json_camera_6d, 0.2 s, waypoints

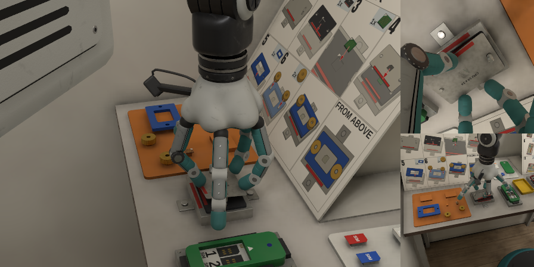R 30 56 670, 2 87 49, 97 -13 20, 46, tips 0 -30 146, 112 -36 130, 17 24 146, -22 25 146, -111 -36 130. Camera 427, -1 -87 -50
{"arm": {"position": [0.030, 0.056, 0.670], "rotation": [-0.238, -0.477, 0.846, 0.971, -0.131, 0.200], "gripper": 0.046, "thumb": [0.000, -0.030, 0.146], "index": [0.112, -0.036, 0.130], "middle": [0.017, 0.024, 0.146], "ring": [-0.022, 0.025, 0.146], "little": [-0.111, -0.036, 0.130]}}

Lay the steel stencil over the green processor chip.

{"arm": {"position": [0.029, 0.061, 0.673], "rotation": [-0.236, -0.483, 0.843, 0.972, -0.128, 0.199], "gripper": 0.048, "thumb": [0.000, -0.031, 0.145], "index": [0.110, -0.036, 0.132], "middle": [0.021, 0.029, 0.147], "ring": [-0.025, 0.028, 0.146], "little": [-0.111, -0.036, 0.130]}}
